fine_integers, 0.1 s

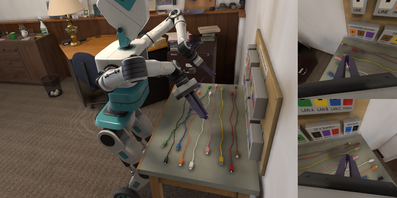R 497 -220 151, 58 -32 -74, -48 -88 0, 14. L 507 221 153, 59 30 -75, 45 -89 0, 14. Base. Camera 562 -1076 769, -30 80 -52, 95 29 -11
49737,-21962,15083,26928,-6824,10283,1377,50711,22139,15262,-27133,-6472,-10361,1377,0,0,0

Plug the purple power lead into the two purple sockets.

52435,-20228,16032,27893,-4750,10627,27,53207,20167,16077,-28031,-4253,-10771,29,-2,-3,0
